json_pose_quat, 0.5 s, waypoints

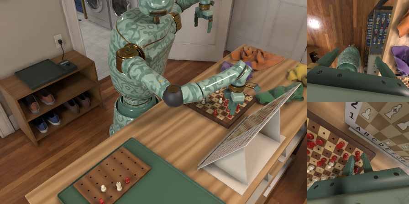R 622 -151 843, 0 0 -100, 50 -86 0, 24. L 263 428 946, 0 0 -100, 89 -46 1, 110. Base. Camera 742 -1084 1630, -38 67 -64, 88 47 -3
{"right": {"position": [0.622, -0.151, 0.843], "rotation": [0.002, 0.965, 0.260, 0.000], "gripper": 0.024}, "left": {"position": [0.263, 0.428, 0.946], "rotation": [0.002, 0.856, 0.517, 0.001], "gripper": 0.110}, "base": [0.000, 0.000, 0.000]}

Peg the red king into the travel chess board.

{"right": {"position": [0.572, -0.154, 0.934], "rotation": [0.002, 0.965, 0.260, -0.001], "gripper": 0.040}, "left": {"position": [0.263, 0.428, 0.947]}}
